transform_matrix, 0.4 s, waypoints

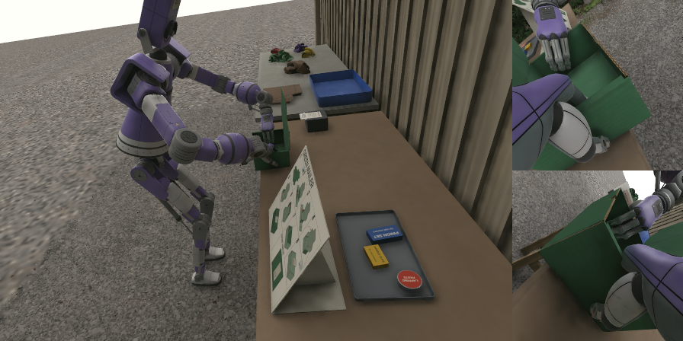R 501 -124 805, 46 13 -88, -9 99 10, 3, tips 13 43 121, 19 60 125, 4 61 124, -13 62 121. L 462 108 804, 0 -1 -100, -5 100 -1, 4, tips 16 -36 123, 21 -55 125, 4 -55 125, -13 -55 123. Base. Camera 541 -1317 1532, -9 84 -53, 99 3 -13
right matrix: -0.882 -0.087 0.463 0.501 -0.028 0.991 0.132 -0.124 -0.471 0.103 -0.876 0.805; gripper: 0.003; thumb: 0.013 0.043 0.121; index: 0.019 0.060 0.125; middle: 0.004 0.061 0.124; ring: -0.013 0.062 0.121
left matrix: -0.999 -0.046 0.004 0.462 -0.046 0.999 -0.006 0.108 -0.003 -0.006 -1.000 0.804; gripper: 0.004; thumb: 0.016 -0.036 0.123; index: 0.021 -0.055 0.125; middle: 0.004 -0.055 0.125; ring: -0.013 -0.055 0.123
base: 0.000 0.000 0.000

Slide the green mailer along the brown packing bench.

right matrix: -0.879 -0.064 0.473 0.526 -0.006 0.992 0.124 -0.124 -0.477 0.106 -0.872 0.803; gripper: 0.000; thumb: 0.019 0.069 0.108; index: 0.020 0.039 0.116; middle: 0.005 0.053 0.121; ring: -0.012 0.058 0.120
left matrix: -1.000 -0.031 0.001 0.500 -0.031 1.000 -0.002 0.113 -0.001 -0.002 -1.000 0.802; gripper: 0.000; thumb: 0.017 -0.051 0.118; index: 0.021 -0.044 0.121; middle: 0.004 -0.048 0.123; ring: -0.012 -0.050 0.121
